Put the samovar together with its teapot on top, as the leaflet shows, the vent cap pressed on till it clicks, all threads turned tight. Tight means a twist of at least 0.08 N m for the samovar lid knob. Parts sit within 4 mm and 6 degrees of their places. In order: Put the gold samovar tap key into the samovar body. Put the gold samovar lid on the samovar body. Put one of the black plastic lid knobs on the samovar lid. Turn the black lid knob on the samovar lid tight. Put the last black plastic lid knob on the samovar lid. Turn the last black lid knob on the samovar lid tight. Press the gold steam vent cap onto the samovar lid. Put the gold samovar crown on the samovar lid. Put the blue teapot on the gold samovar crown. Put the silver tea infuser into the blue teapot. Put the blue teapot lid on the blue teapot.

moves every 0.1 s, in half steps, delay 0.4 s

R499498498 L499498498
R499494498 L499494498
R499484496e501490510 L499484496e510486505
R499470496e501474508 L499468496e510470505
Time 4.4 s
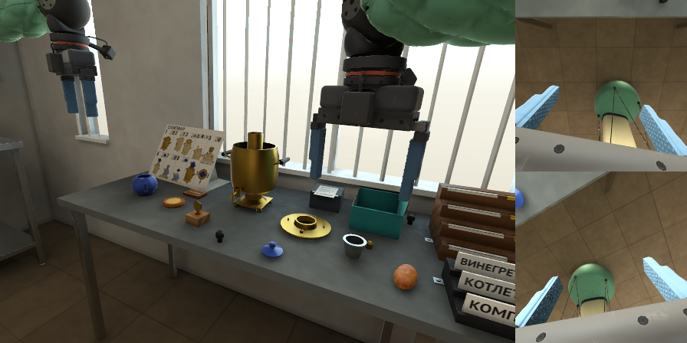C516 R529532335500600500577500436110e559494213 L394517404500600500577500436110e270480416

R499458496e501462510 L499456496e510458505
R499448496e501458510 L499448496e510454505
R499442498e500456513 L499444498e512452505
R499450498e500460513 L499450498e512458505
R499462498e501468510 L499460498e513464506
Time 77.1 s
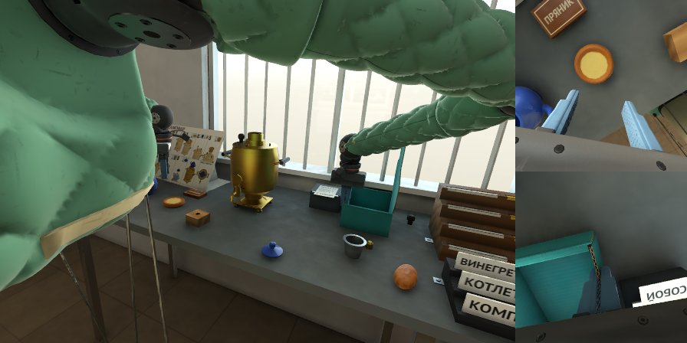C516 R577597467500600501411500546002e598492351 L410579488501600500523499403059e294472497

R496496500
hold
hold
R499498498500500500538
hold
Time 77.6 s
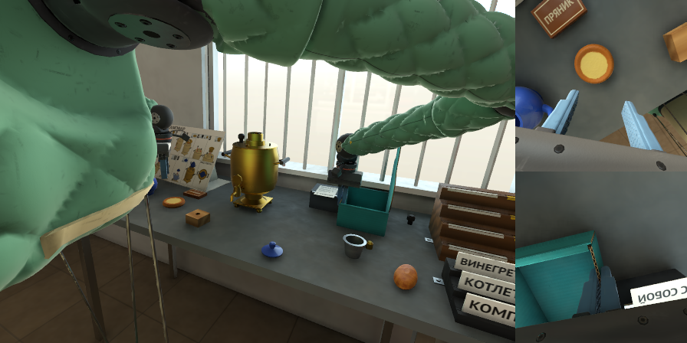C516 R574597468500600501411500546002e598492353 L410579488501600500523499403059e294472497

hold
hold
hold
hold
hold
hold
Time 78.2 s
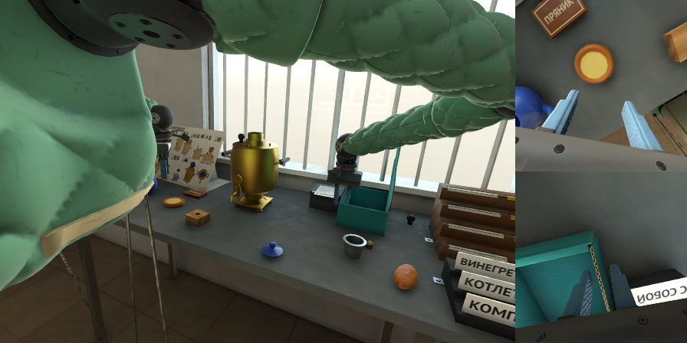C516 R574597468500600501411500546036e598493353 L410579488501600500523499403059e294472497

R499478498
R499456498
R502438499500502500500
R506428499500506500500e503472505
R513418500500510500500
R517410503500514500500
R524404504499520498500
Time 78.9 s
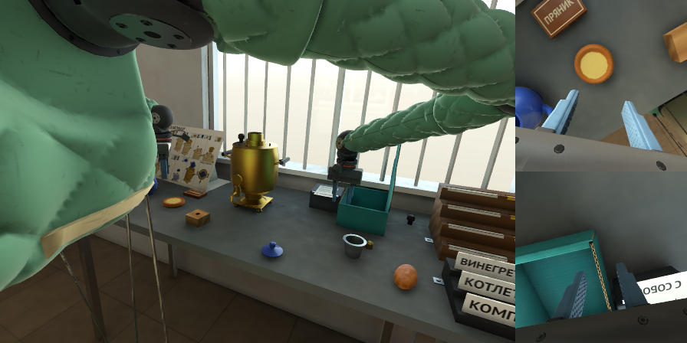C516 R574591468500600501411500546040e599490351 L410579488501600500523499403059e294472497

R532402502499524498500
R538402504500526500500
R542404504498530501500e500464509
R547404504497532499500
R549408505499534498500
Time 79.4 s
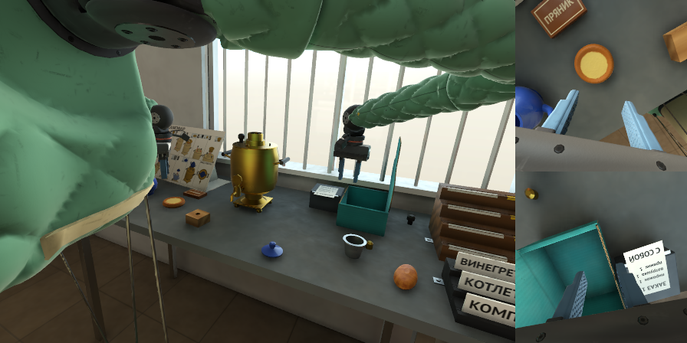C516 R579571469501600501417500556040e600482347 L410579488501600500523499403059e294472497

R553414503499538498500
R560418504499540498500
R568426502497544499500
R574432501498548501500
R583446501500552500500
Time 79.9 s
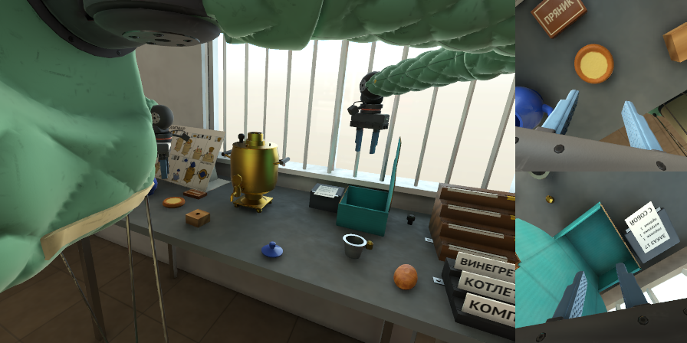C516 R592543470501600500440501580040e601471344 L410579488501600500523499403059e294472497

R587466499499556498500e495488530
R591490499497560499500
R590514497497560499500
R581540496499558498500
R570556497501556497500
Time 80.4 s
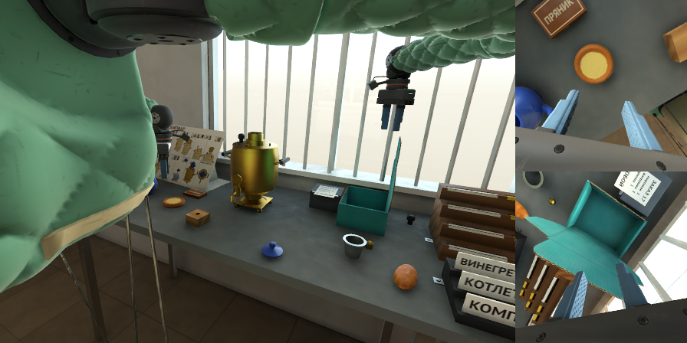C516 R611527471500600498476502597040e601468344 L410579488501600500523499403059e294472497

R556570496500552500500
R543576496500548500500
R534582496501544497500
R522580496500540496500e490530534
R513576494501538497500
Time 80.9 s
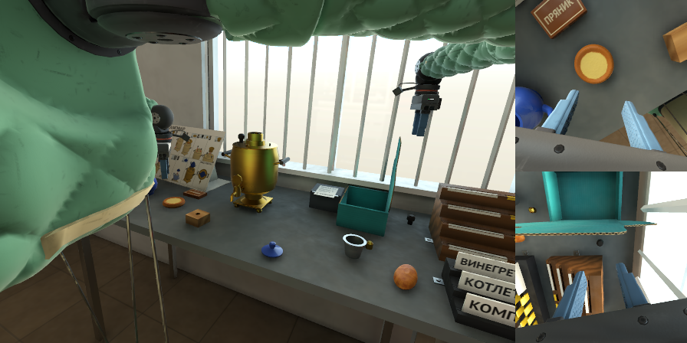C516 R636536470498600497536503593040e600471350 L410579488501600500523499403059e294472497

R506572495501534497500
R501570493499530498500
R496564493499528498500
R494560492501528497500
R489556492501524497500
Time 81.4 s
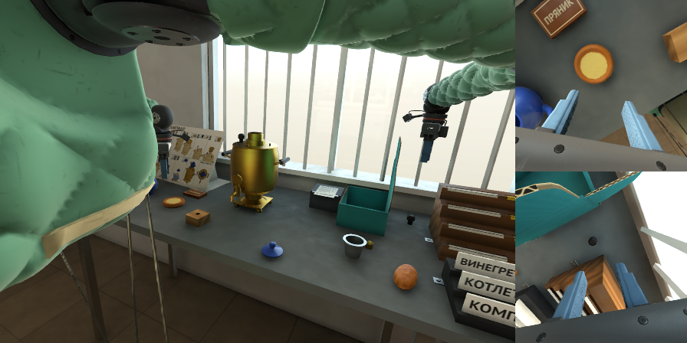C516 R644558469498600498570503572040e599479353 L410579488501600500523499403059e294472497

R488552490499522498500
R488552490499522498500
R489552492499522498500
R487548493499518498500
R487540493499516498500
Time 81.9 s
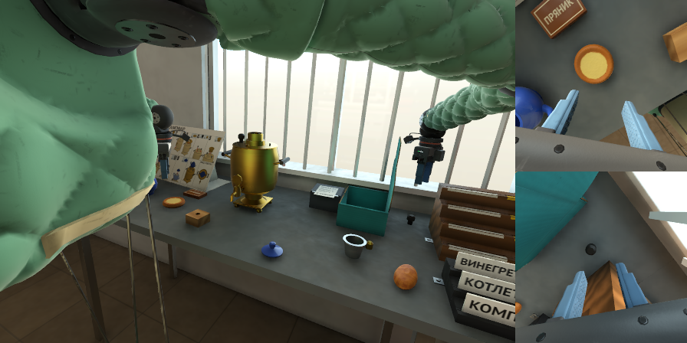C516 R643576468499600497585502552040e598486354 L410579488501600500523499403059e294472497

R489534492499514498500
R493516495
hold
hold
hold
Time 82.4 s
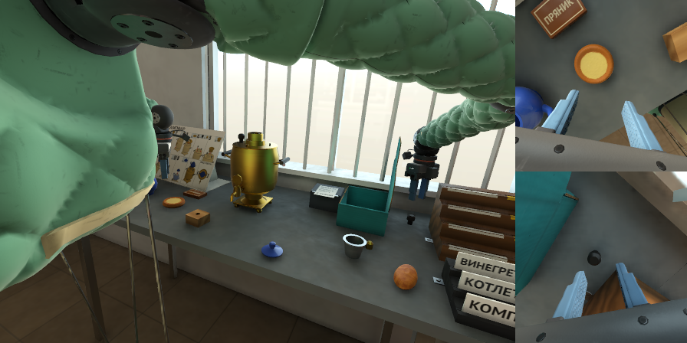C516 R641591466500600496594501535040e598492355 L410579488501600500523499403059e294472497

hold
R496506497500504500500
R494518496499508498500
R493524495499508498500
R493522495499508498500
R493522495499508498500
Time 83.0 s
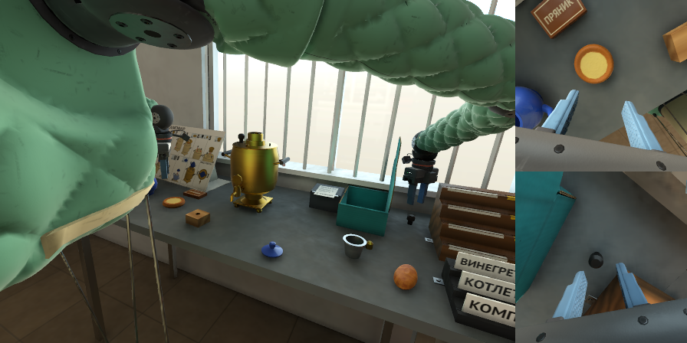C516 R640592465500600496594501534040e598492355 L410579488501600500523499403059e294472497

R492522497500508500500
R492522497500506500500e489516532
R494522496501506497500
R496520497
R496520496500502500500
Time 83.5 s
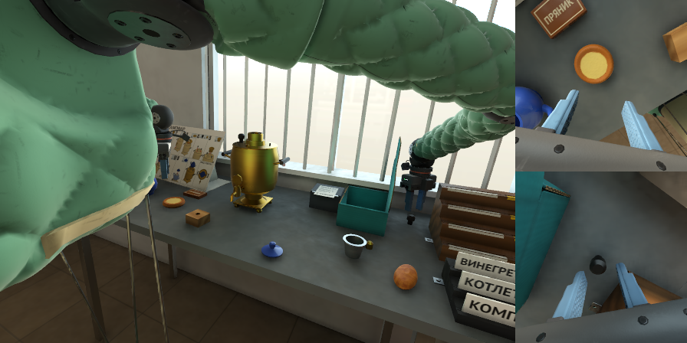C516 R639600464501600495597500526040e597496356 L410579488501600500523499403059e294472497

R496510497500502500500
R497500499
hold
hold
hold
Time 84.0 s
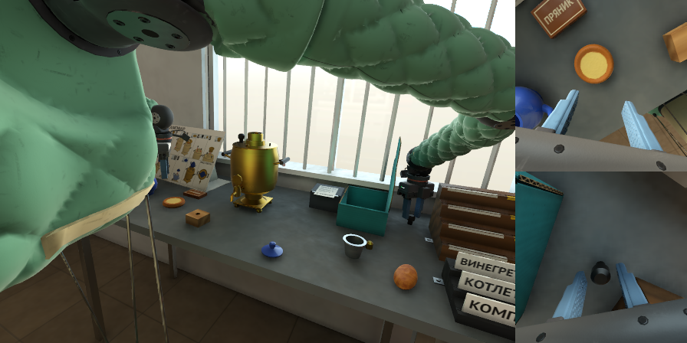C516 R638606464501600495598500522040e596497358 L410579488501600500523499403059e294472497

hold
hold
R497494499
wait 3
R498496496500500500476
hold
R497496499
hold
hold
R497494499500500500492
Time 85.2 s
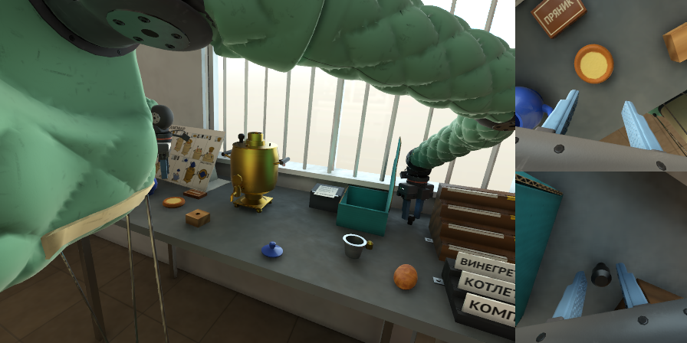C516 R638607464501600495598500521040e596498358 L410579488501600500523499403059e294472497

hold
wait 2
R499484498500498500500
R500470500500496500500
R501462502500492500500
R501460502500490500500
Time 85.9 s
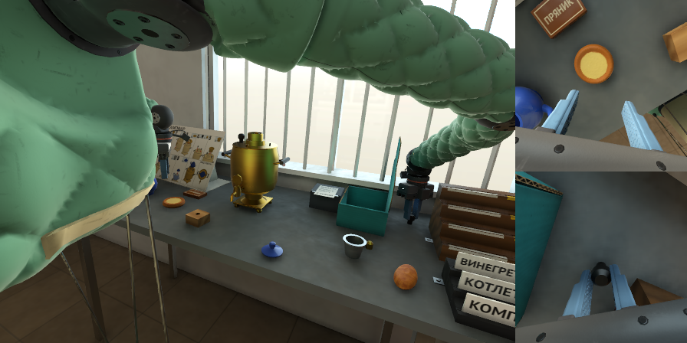C516 R638606464501600495598500521024e596498358 L410579488501600500523499403059e294472497

R504458503500488500500
R506456504501484502500
R506452504501482502500
R508446503503480501500
R509436504503474501500
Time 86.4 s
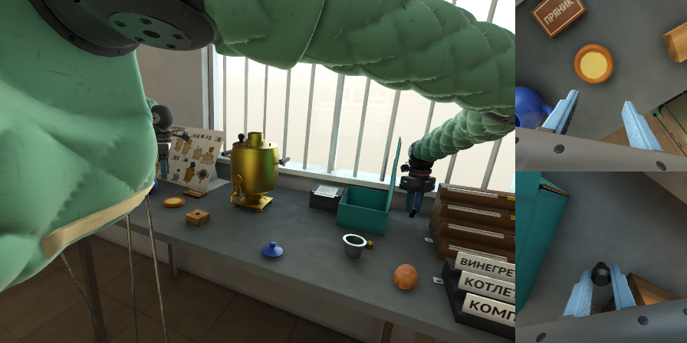C516 R639599465501600496596500528024e597495356 L410579488501600500523499403059e294472497

R509430504501468502500
R510422506501460502500
R511414508501456502500
R508408507499450503500
R504400504500444504500e498466523
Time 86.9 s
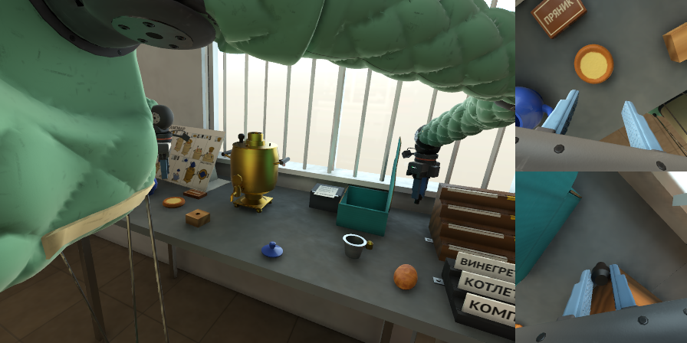C516 R642583466500600497586501550024e598488354 L410579488501600500523499403059e294472497

R497396504500436504500
R488392504501428502500
R474394502500422500500
R465398502498416501500
R453400504498410501500
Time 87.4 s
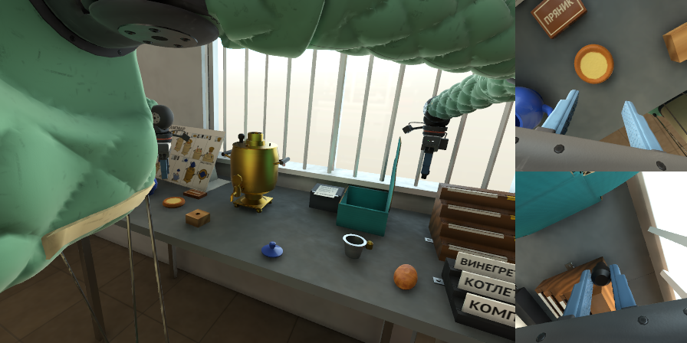C516 R645561468498600498556503583024e599481353 L410579488501600500523499403059e294472497

R441410503500410500500
R432422503500410500500e498474505
R422430505500410500500e497476508
R411442509500410500500e496480511
R401452511500410500500
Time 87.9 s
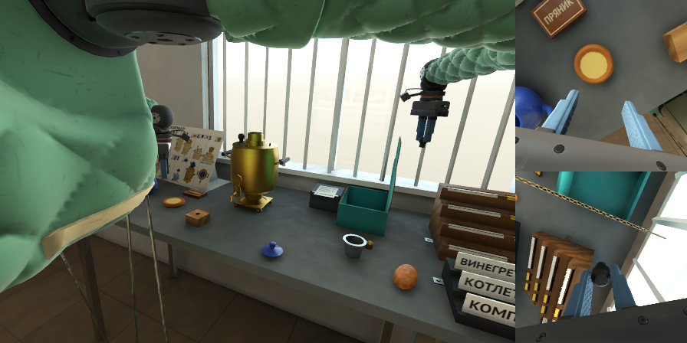C516 R634532469501600497472503596024e601469347 L410579488501600500523499403059e294472497

R395460514501410502500
R392470516501412502500
R392480516501416502500
R390486517501420502500e493496535
R388492518502424504500e492494538
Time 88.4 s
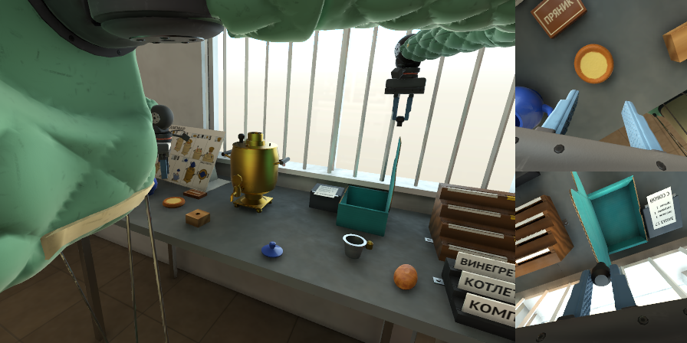C516 R613518472503600499413503549024e601464345 L410579488501600500523499403059e294472497

R388494518502426504500
R388498518501426502500
R390502517501428502500
R390504517501430502500
R390506517499430503500
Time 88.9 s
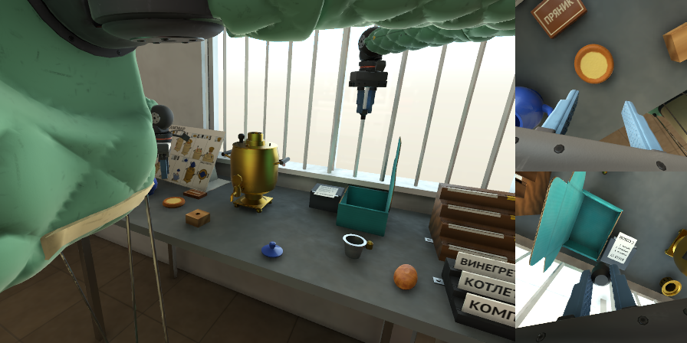C516 R580514478501600502406502466024e600462351 L410579488501600500523499403059e294472497

R390508517499432503500e481506565
R390512517500434504500e477502570
R389514515499434503500
R392516516501436502500
R394518517501438502500
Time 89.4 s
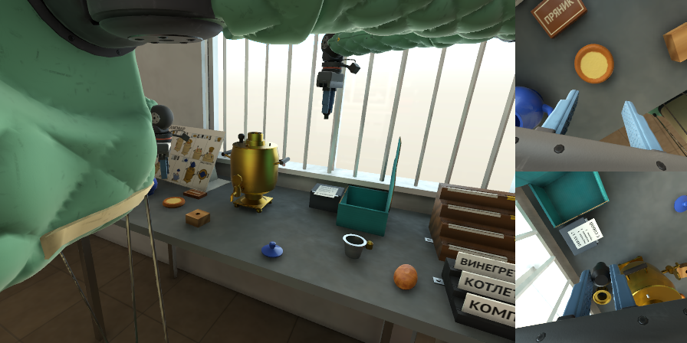C516 R553516483499600502442501418024e597464360 L410579488501600500523499403059e294472497

R398528515499440503500
R406538513499446503500
R419546512499452503500e465524569
R447546506498468501500
R473538500500484500500
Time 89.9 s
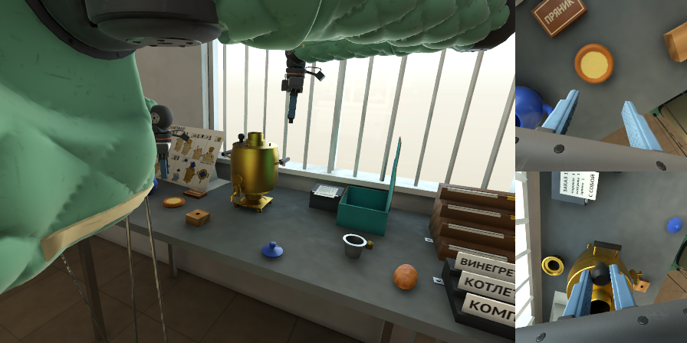C516 R523522488496600500501500400024e591465377 L409579488501600500523499403059e294472497

R493524495
hold
hold
hold
hold
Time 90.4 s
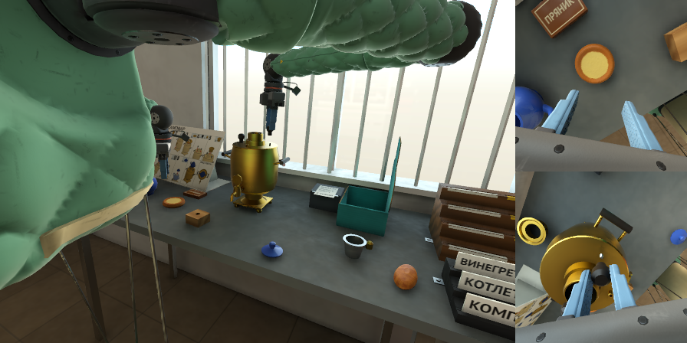C516 R508534491496600497532499405024e585471390 L409579488501600499523499403059e295472498

hold
R504498498
hold
R503498496
R502498495
